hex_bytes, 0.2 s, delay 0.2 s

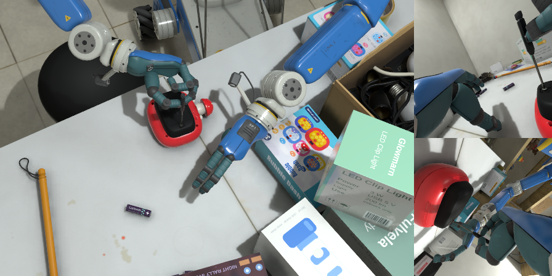R 24 1161 637, 49 14 -86, 87 1 50, 0, tips 16 36 107, 19 54 108, 7 45 63. L 70 1239 533, -53 76 -38, 28 58 77, 85, tips 15 3 124, 21 -97 125, 4 -97 125. Base. Camera 1289, 5 90 44, 100 -6 0

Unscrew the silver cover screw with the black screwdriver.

80C8007FE63680D7CCFFF8008008008008008008008008008008008008008008001E1800800800800800800800800800800800800
